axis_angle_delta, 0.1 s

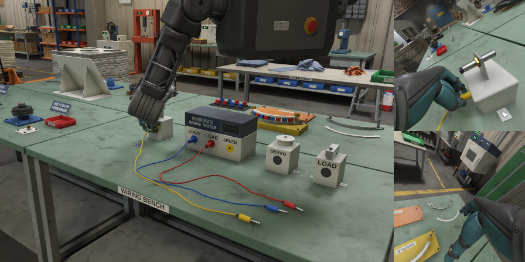R 364 -460 431, 8 3 -100, -42 -91 -6, 96, tips 15 -12 123, 21 106 124, 4 106 125, -13 107 122. L 529 209 59, 5 -8 -100, -85 -53 0, 7, tips 16 -33 125, 30 -56 126, 8 -54 126, -10 -43 55. Base. Camera -854 688 536, 84 -43 -32, -45 -89 1

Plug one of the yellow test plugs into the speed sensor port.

right position: 0.0 0.0 0.0
left position: -0.2 0.0 -0.1; gripper: 0.0; thumb: 0.4 -3.7 -1.7; index: -1.0 1.9 -0.8; middle: -0.4 1.8 -1.0; ring: 0.0 0.0 0.0
base: 0.0 0.0 0.0
